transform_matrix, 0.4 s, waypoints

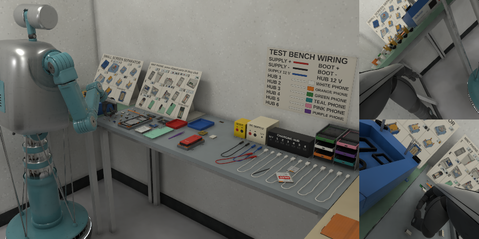R 427 -96 807, 0 0 -100, 100 0 0, 0, tips 17 35 106, 19 54 108, 7 44 67. L 80 305 720, 0 0 -100, -100 -1 0, 96, tips 15 12 123, 21 -106 124, 4 -106 125. Base. Camera -778 -1741 1543, 69 63 -36, 67 -74 -1
right matrix: 0.002 1.000 0.002 0.427 1.000 -0.002 0.000 -0.096 0.000 0.002 -1.000 0.807; gripper: 0.000; thumb: 0.017 0.035 0.106; index: 0.019 0.054 0.108; middle: 0.007 0.044 0.067
left matrix: 0.008 -1.000 -0.002 0.080 -1.000 -0.008 0.001 0.305 -0.001 0.002 -1.000 0.720; gripper: 0.096; thumb: 0.015 0.012 0.123; index: 0.021 -0.106 0.124; middle: 0.004 -0.106 0.125
base: 0.000 0.000 0.000

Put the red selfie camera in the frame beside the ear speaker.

right matrix: 0.002 1.000 0.003 0.426 1.000 -0.002 0.000 -0.095 0.000 0.003 -1.000 0.834; thumb: 0.018 0.039 0.105; index: 0.020 0.050 0.106; middle: 0.007 0.044 0.065
